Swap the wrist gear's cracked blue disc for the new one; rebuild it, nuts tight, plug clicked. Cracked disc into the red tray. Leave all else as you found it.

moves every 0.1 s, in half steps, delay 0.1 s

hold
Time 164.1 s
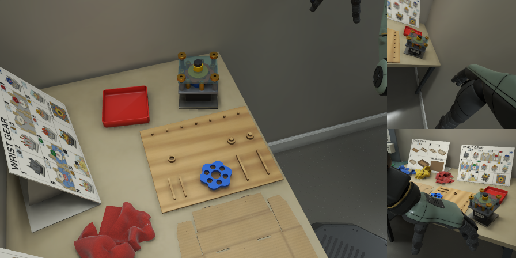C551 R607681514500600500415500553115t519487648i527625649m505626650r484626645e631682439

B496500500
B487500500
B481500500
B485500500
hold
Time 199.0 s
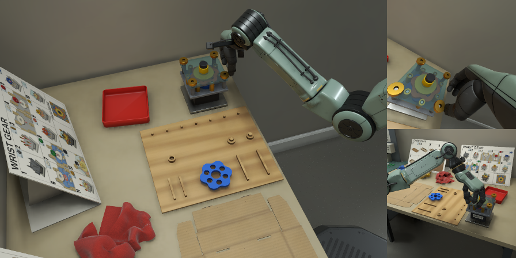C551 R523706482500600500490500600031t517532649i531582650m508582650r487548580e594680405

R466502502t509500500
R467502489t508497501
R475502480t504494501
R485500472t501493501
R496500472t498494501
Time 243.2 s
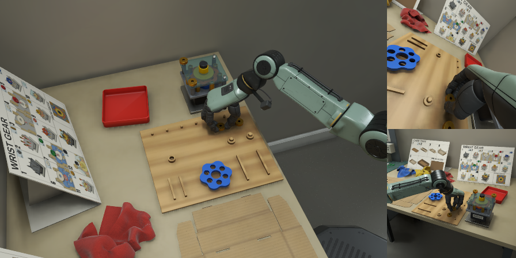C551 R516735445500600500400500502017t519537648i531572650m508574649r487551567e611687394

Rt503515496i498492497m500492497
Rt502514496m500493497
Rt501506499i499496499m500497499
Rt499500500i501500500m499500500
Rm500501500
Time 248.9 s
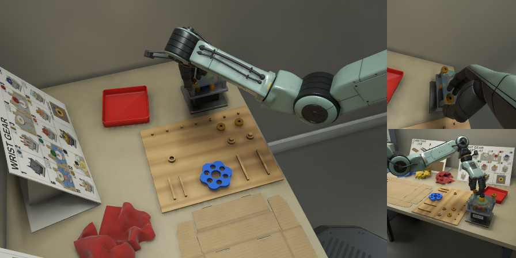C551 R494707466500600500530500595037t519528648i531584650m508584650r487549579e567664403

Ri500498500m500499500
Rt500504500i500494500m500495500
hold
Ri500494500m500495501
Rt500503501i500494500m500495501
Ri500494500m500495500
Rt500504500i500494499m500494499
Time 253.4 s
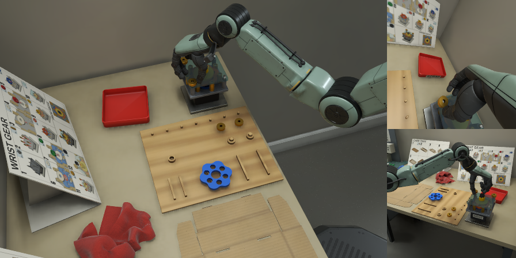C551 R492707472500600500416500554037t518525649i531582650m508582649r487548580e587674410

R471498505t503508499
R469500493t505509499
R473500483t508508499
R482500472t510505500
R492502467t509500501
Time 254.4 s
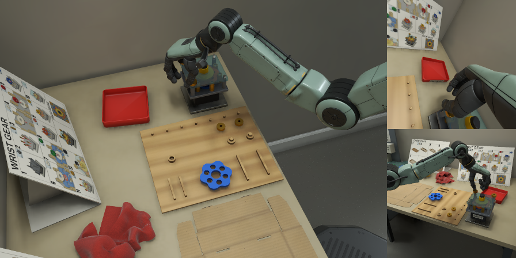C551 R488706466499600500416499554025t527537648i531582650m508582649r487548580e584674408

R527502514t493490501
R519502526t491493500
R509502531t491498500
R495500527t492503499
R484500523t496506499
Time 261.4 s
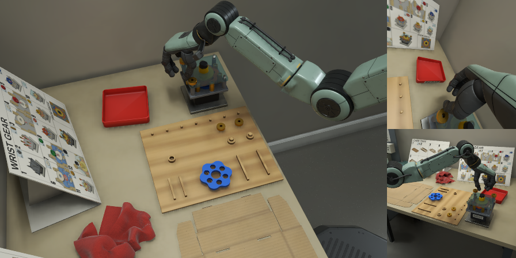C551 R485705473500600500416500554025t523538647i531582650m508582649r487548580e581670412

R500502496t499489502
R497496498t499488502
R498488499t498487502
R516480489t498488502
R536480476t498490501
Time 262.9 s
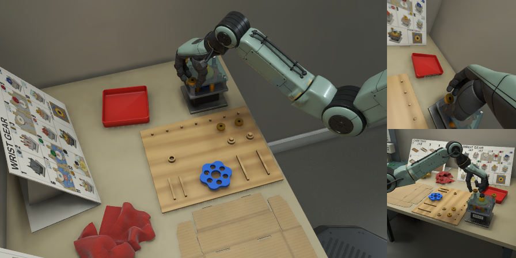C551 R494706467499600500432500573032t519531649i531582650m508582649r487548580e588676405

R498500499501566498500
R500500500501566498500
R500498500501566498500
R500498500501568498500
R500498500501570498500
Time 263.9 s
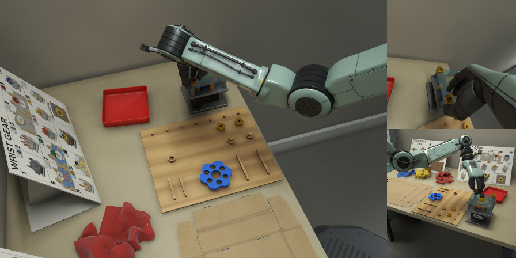C551 R494706467499600500552500586032t519531649i531582650m508582649r487548580e563659405

R500498500500540500500
R500498500500518500500
hold
hold
Rt500501500i500499500
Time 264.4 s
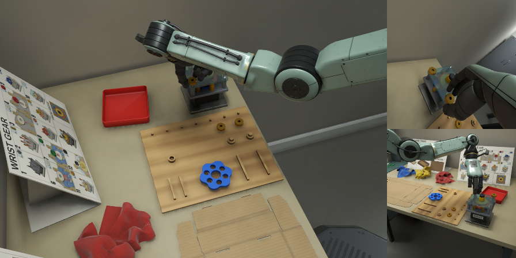C551 R494706467500600500571500571032t519531649i531582650m508582649r487548580e555649409

Rt500504500i500495500m500497500
Rt500505500i500494500m500496500
Rt500505500i500494500m500496501
Rt500505500i500494500m500496501
Rt500499500i500494500m500495500
Ri500499499m500494499
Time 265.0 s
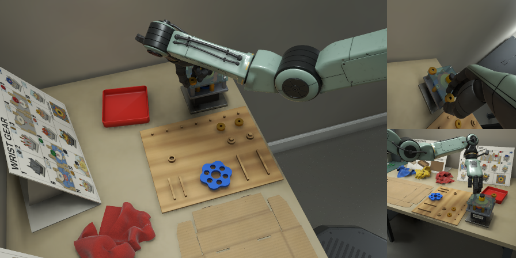C551 R494706466500600500571500571022t520535649i531575650m508578650r487548580e555649409

R500500500500484500500t500508498i499496498m500497498
R498500499500460500500t501519495i498492497m499494497r500500497
R500500500500444500500t502528491i498488496m499491495r500500496
R502500501500434500500t502527491i498487496m499489495
R502498501500428500500i498487496r500500497
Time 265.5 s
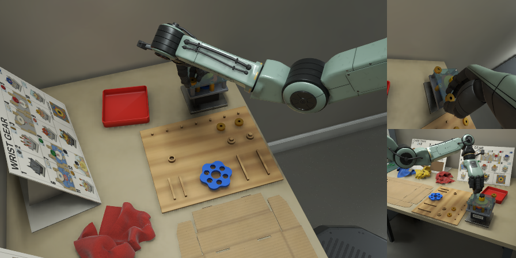C551 R494706466500600500550500587018t520537649i531573650m508575649r487549577e562657405

R502498501500424500500m500489496r500500497
R502498501501424503500r500500497
R502500501501424503500r500501497
R501500503502426501500t501526491r500501497
R501498503500428500500
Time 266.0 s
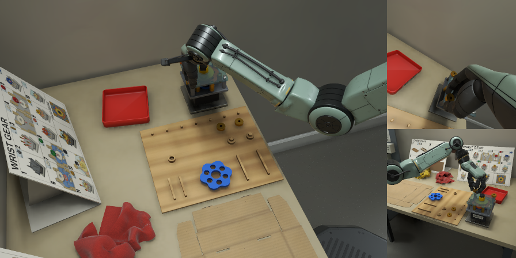C551 R494706466500600500480500598017t520537649i531572650m508575650r487549573e579672402

R501500503499428502500r500501497
R501500503499430502500
R501498503499432502500
R500500504499432502500r500501498
R500500504499432502500
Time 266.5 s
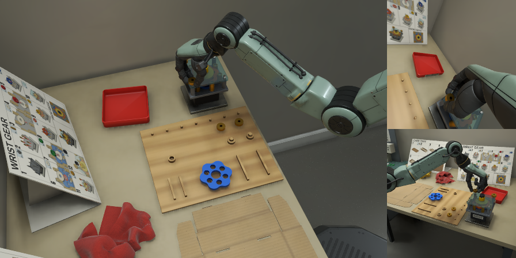C551 R494706466501600501423500564017t520537649i531572650m508575650r487550569e588676406

R500500504497432501500
R498500503497432501500
R498500503497430501500
R498500503497428501500
R498500503497426501500
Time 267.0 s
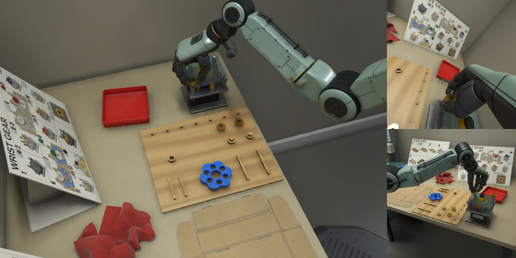C551 R494706466500600501400500503017t520537649i531572650m508574650r487551567e587672416

R498500503497426501500
R496500502498430499500
R497500501498434499500
R497500501498440499500
R497500501498446499500t500526491
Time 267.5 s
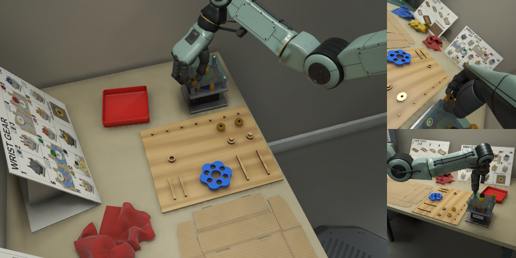C551 R494706466500600501420500439017t520537649i531572650m508574650r487551567e577657430

R497500501500452500500
R497496501500458500500
R497490501498462499500
R497490501498476499500
R497492501500490500500
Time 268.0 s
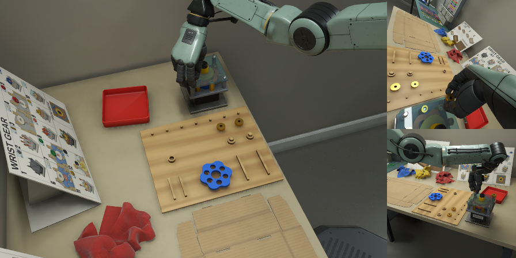C551 R494706467500600500455500411017t520537649i532572650m508575650r487551567e566638438

R498496499
hold
hold
R498490499
R498480499
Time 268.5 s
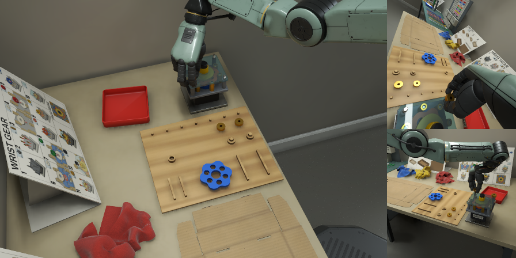C551 R494705467500600500459500409017t520537649i532572650m508575650r487551567e565635439

R500472493498506499500
R502466485498512499500
R507466478500514500500
R509480470500518500500
R509494463498524499500
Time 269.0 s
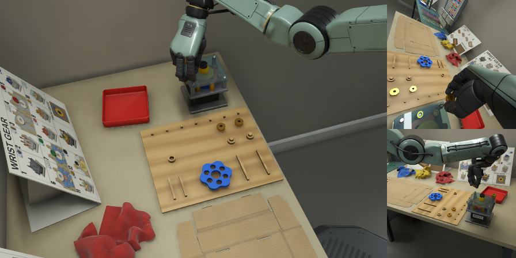C551 R494697464500600500452500412017t518537648i531572650m508576650r487551567e568644435

R510500457498528499500
R511502452500532500500
R513502449500534500500
R513502449498534499500t503525491m500487494
R510506450498534499500
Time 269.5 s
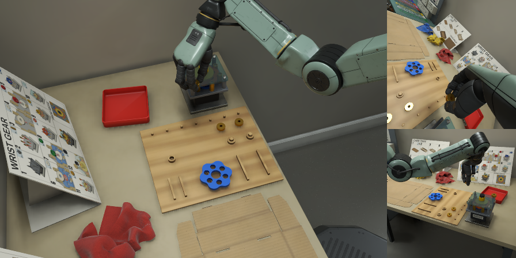C551 R497696452500600501430500429017t518537648i531572650m508576650r487551567e578662423

R509514456498534499500
R509528463500534500500
R507546474500534500500
R505562484500532500500
R501572494500528500500
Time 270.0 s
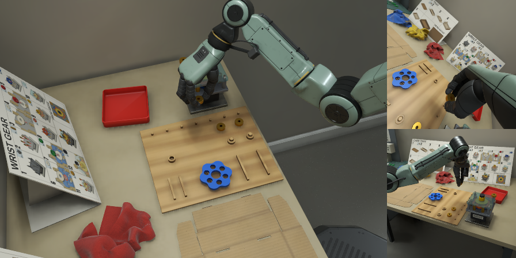C551 R500703441500600500410500456017t518538648i531572650m509577650r487551567e589675410

R501578498500528500500
R500578500499528502500t504525492m499486494
R500578500501528503500
R500578500502528501500
R500570500502522501500
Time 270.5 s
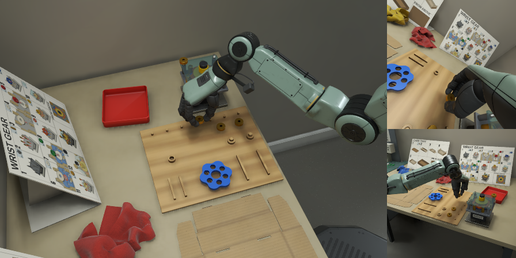C551 R500724440500600499402500482017t518538648i531572650m509576650r487551567e597682402

R500552500502512501500
R502530501502506501500
R500512500
hold
hold
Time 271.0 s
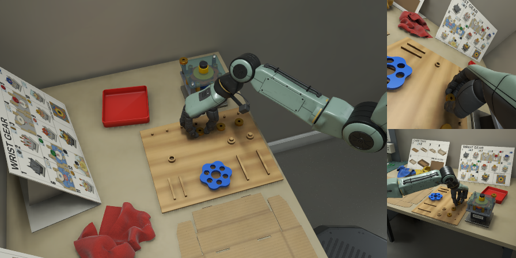C551 R500736440500600500400500494017t519538648i531572650m509576650r487551567e601683398

Rt504520494i498491497m499489496
Rt501508498i499497499m500496498
Rt499500500i500501500m500501500
Rt499500500
Rt500499500m500501500
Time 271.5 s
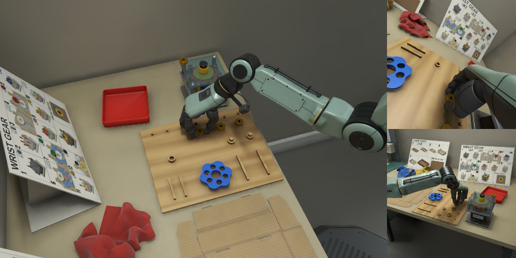C551 R500736440500600500400500494019t519537649i532573650m509577650r487551567e601683398

Ri500500499m500501500
Rt500498500i500502500m500502500
Rt500494500i500508500m500506500r500499503
Rt501491499i499511500m500507499r500499506
Rt501491499i499508500m500504500r500499506
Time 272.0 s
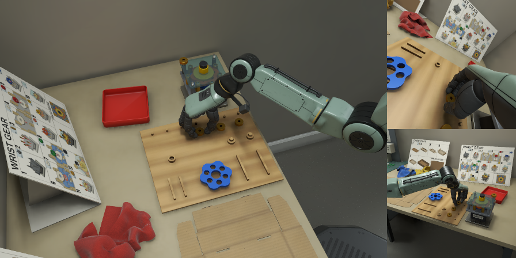C551 R500736440500600500400500494025t519534649i532576650m509581650r487551568e601683398

Rt501496500i499503500r500499507
Rt500501500m500499500r500499506
Rr500499505
Rt500502500r500499503
hold
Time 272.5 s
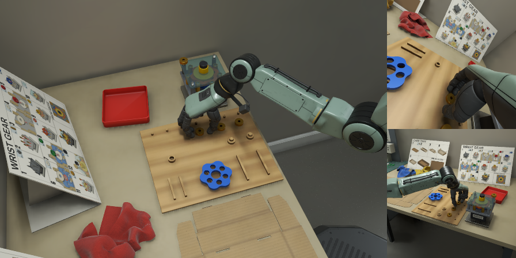C551 R500736440500600500400500494037t520528648i531584650m509584650r487549578e601683398

hold
R500466500500516500500
R500432500500530500500
R500420500500534500500
R500422500500536500500
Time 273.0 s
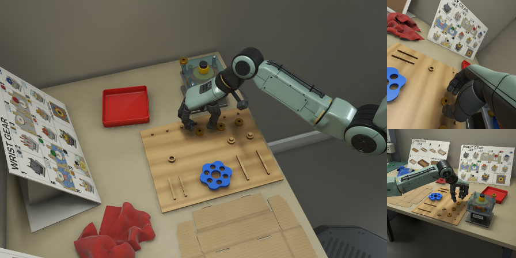C551 R500726440500600500400500509036t520528648i531584650m509584650r487548579e602684397

R500422500501536498500
R500422500501536498500
R499424502500536500500
R498430503498534499500
R494444513499534497500
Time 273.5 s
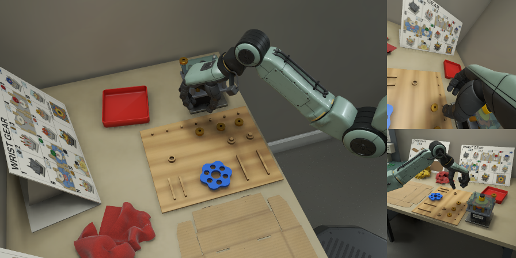C551 R500705440499600500409499542036t520528648i531584650m509584650r487548579e599684395

R492460524501536498500
R490474531501536498500
R490486536500534500500
R489492540500534500500
R490498543501536498500
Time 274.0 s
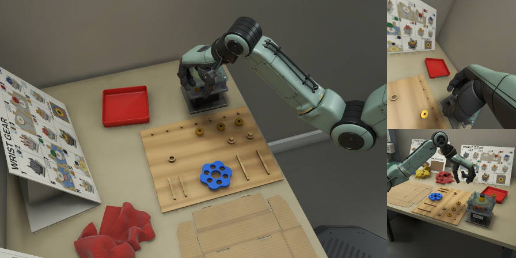C551 R498697448499600500429500570036t520528648i531584650m509584650r487548579e592680397

R489500545501536498500
R489500545500534500500
R489500545502534501500
R489498545503534499500
R487500544503536499500
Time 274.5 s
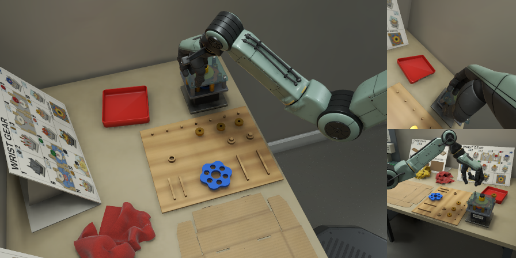C551 R495697461500600499456500590036t520528648i531584650m509584650r487548579e583675401

R487500544500536500500
R489500545500534500500
R489498545503534499500
R490500543503536499500
R487500544500536500500
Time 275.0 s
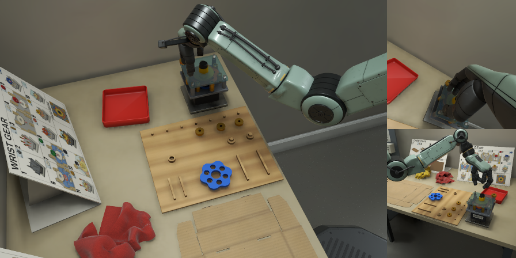C551 R492696473500600500489500599036t520528648i531584650m509584650r487548579e573667406

R487500544500534500500
R489498545502534501500
R489498545502536501500
R489500545500534500500
R491510537501528498500
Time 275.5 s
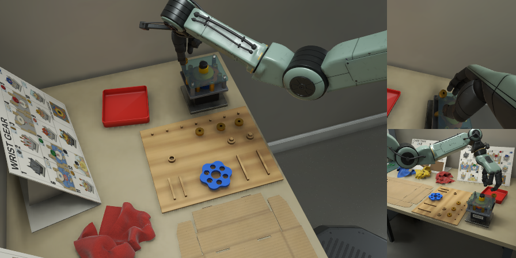C551 R488697486500600499524501597036t520528648i531584650m509584650r487548579e562653414

R492518528503522499500
R494516517502514501500
R499508509500508500500
R501502503
hold
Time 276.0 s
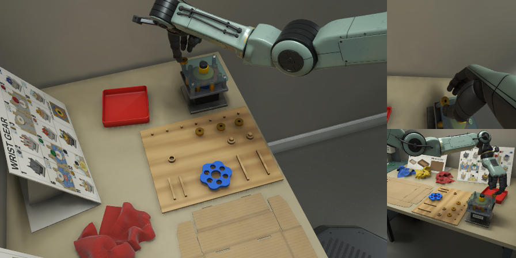C551 R487700491501600500539500592036t520528648i531584650m509584650r487548579e554640420

hold
hold
R500520500
R500536500
R500534500
R499520502
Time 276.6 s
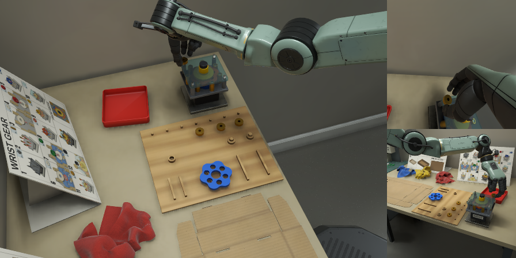C551 R487705491501600500539500592036t520528648i531584650m509584650r487548579e554639420

R500510500
hold
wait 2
Rt500502500i500497500m500497500
Rt500504500i500496500m500495500
Ri500496500
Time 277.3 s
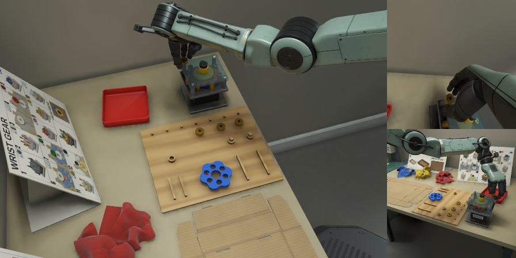C551 R487707492500600500539500592035t520529648i531583650m509583650r487548579e553638420

Rt500503500i500496500m500495500
Rt500503500i500496500m500495500
Rt500503500i500496500m500495500
Rt500503500i500496500m500495500
Rt500499500i500496500m499500500
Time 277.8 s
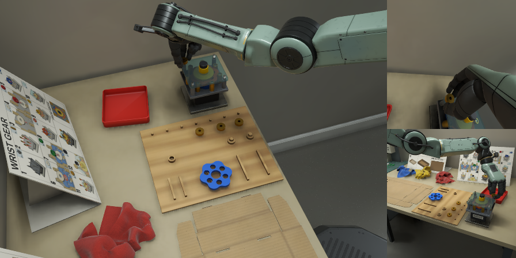C551 R487707492501600500539500592023t520534649i531576650m509576650r487548579e553638420

R500500500500492500500i500495500
R500500500499476502500t500505499i500499500m500496499
R500500500499464502500t501515497i499495498m500491497r500501498
R501500498502454501500t502524493i498490496m500488495r500500496
R500500500502446501500t501525492i498488496m499488495
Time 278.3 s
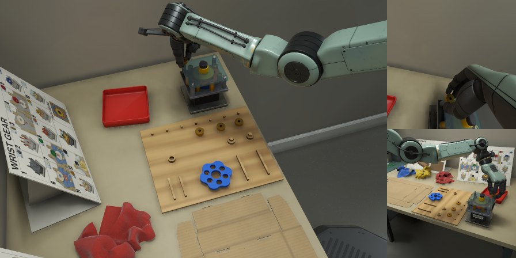C551 R487707492500600500519500598019t521535648i531573650m508574650r487549578e559647419

R500500500500442500500m499487495r500500497
R499500502500440500500t500524492r500500497
R501500503499442502500r500500497
R502500501499444502500r500501497
R500500500499444502500r500501497
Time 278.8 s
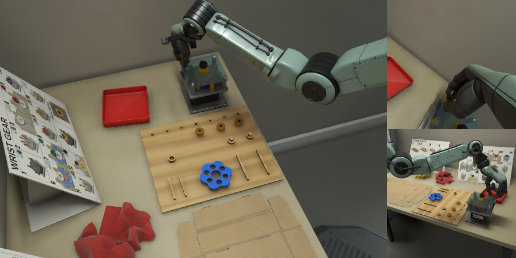C551 R487707491501600500464500593017t522536648i531572650m507573650r487549573e571661417

R499500502499444502500
R499500502499444502500t499524492r500501497
R499500502499446502500
R499500502499464502500
R499500502499486502500t498524492r500501498
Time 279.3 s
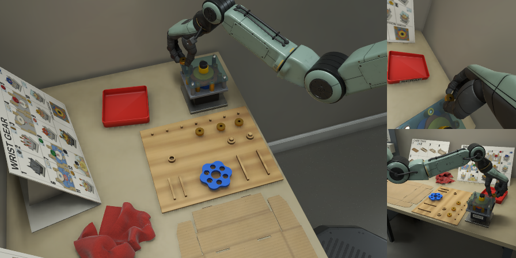C551 R487707491500600500423500564017t522536648i531572650m507572650r487550569e578664421

hold
hold
R499500502500500500500t499516496i499493498m500493497
Rt500504499i500498499m500498499r500500501
R499500502500498500500t500499500i500501500m500501500
R500500504
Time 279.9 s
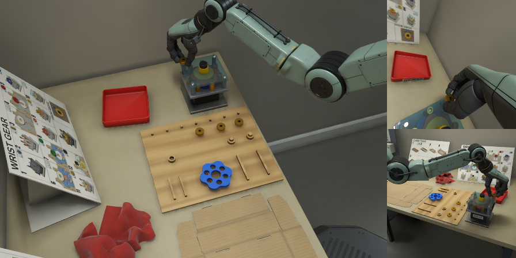C551 R487707491500600500421500561019t522535649i531573650m507573650r487551567e578664422

R498500518t499500500i500501500m500501500
R496498533500502500500i500501500m500501500
R488498535t499500499i500504500m500504500
R479498530t499501498i500507500m500508500r500498504
R472500518t500504498r500497507
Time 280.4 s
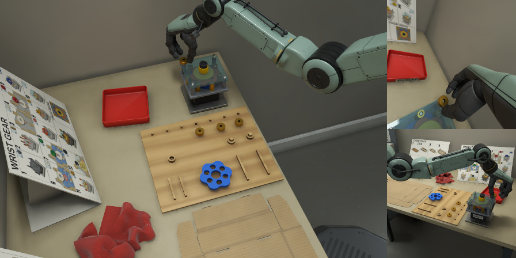C551 R486707497500600500421500561032t519524650i531576650m507576650r487551568e577660426

R470498507t501507498i500504500r500497508
R468498494t503508499m501501500r500499507
R473500483t506508500
R477500472t509506500r500501503
R484502464t511502501
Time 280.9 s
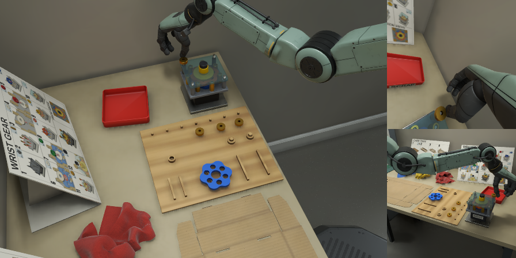C551 R480706499500600501421500561029t512533647i531581650m508582650r487548578e572654428

R497502463t512496502r500500501
R513502468t508492503
R524504480t504490503
R529502492t500491502
R527502505t497493501
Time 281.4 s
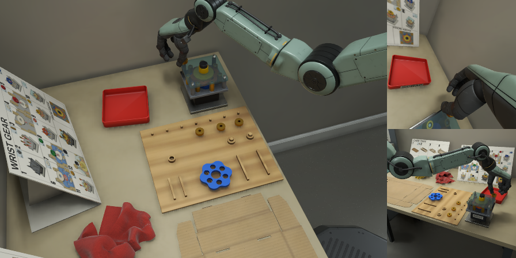C551 R481706492500600501421499561031t527531649i531581650m508582650r487548580e574659423

R522502514t495495500
R515502521t494498500
R507500526t493501499
R496498528t494504499
R487498525t495507499
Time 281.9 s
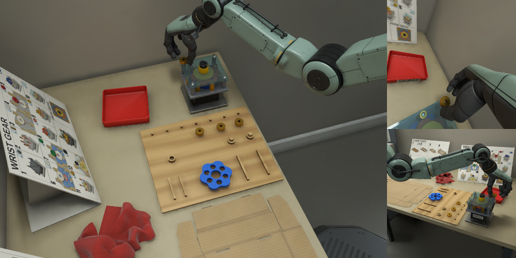C551 R486707496500600500421500561041t521521650i531581650m508582650r487548580e577660425

R476498516t498509499
R472500504t501509499
R471498494t504509499
R473500483t507508499
R479500473t509505500
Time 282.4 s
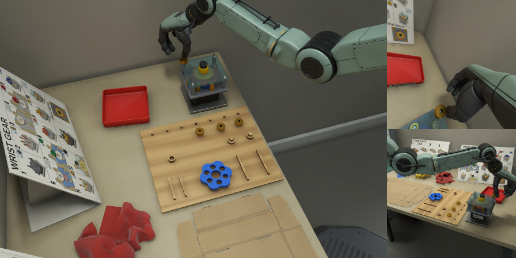C551 R480706500500600500421500561032t512531648i531581650m508582650r487548580e572654428

R489502465t510501501
R502504466t509495502
R513504471t507491502
R525504483t503489502
R529502495t499489502
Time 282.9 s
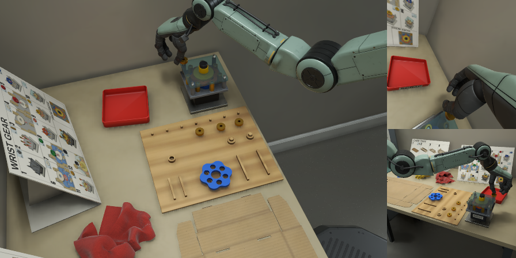C551 R479706492500600501421500561027t525535648i531581650m508582650r487548580e573658424

R529502506t497491501
R524502515t494493501
R517502522t492496500
R508500529t492500500
R495498527t494503499
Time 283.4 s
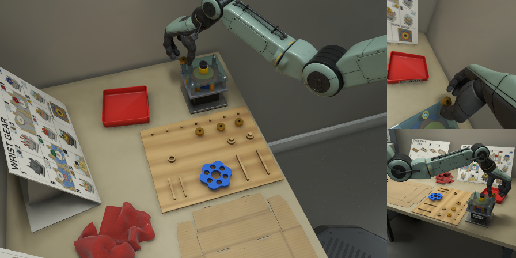C551 R485706495500600500421500561041t522521649i531581650m508582650r487548580e577661424

R485500521t496506499
R477500514t499508499
R474500505t502508499
R472498492t505509500
R474498481t507508500
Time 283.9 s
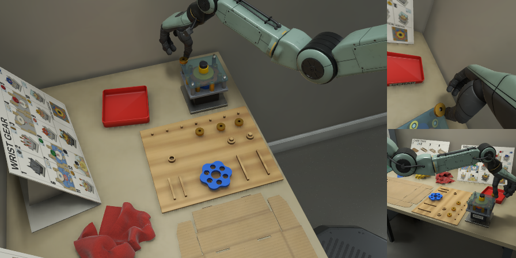C551 R481706500500600500421500561036t512526648i531581650m508582650r487548580e573655428

R480500471t510505500
R490502463t512501501
R504502463t511495502
R516504470t507491502
R527504486t502489502
